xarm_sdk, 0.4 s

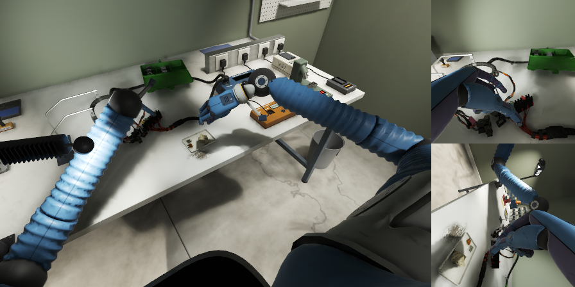R 594 -339 134, 52 24 -82, -6 97 24, 1, tips 17 29 144, 15 58 143, 6 33 79, -9 31 71. L 791 -178 123, 32 -52 -79, -89 -45 -7, 36, tips 15 -5 144, 15 -78 142, 6 -34 80, -8 -31 71. Camera 66 -48 639, 59 -37 -72, -53 -85 0
right.set_servo_cartesian([594.2, -339.2, 133.6, 163.6, 31.5, 175.0])
right.set_gripper_position(11)
right.move_thumb(16.9, 28.9, 144.2)
right.move_index(14.6, 58.2, 142.7)
right.move_middle(6.2, 32.6, 78.8)
right.move_ring(-8.8, 31.4, 70.5)
left.set_servo_cartesian([791.3, -178.1, 123.5, -175.0, -37.3, -66.2])
left.set_gripper_position(267)
left.move_thumb(15.4, -4.5, 143.7)
left.move_index(15.2, -78.1, 142.2)
left.move_middle(6.1, -33.9, 80.0)
left.move_ring(-8.4, -31.2, 70.8)

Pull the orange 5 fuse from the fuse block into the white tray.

right.set_servo_cartesian([589.6, -345.9, 139.8, 163.5, 31.3, 175.0])
right.set_gripper_position(13)
right.move_thumb(15.5, 25.6, 143.4)
right.move_index(14.9, 57.5, 142.5)
right.move_middle(6.3, 33.8, 81.0)
right.move_ring(-8.8, 31.4, 70.6)
left.set_servo_cartesian([786.9, -180.5, 126.9, -175.1, -37.2, -66.2])
left.set_gripper_position(269)
left.move_thumb(14.9, -4.2, 143.6)
left.move_index(15.3, -77.9, 142.2)
left.move_middle(6.2, -33.8, 80.1)
left.move_ring(-8.2, -31.2, 70.9)
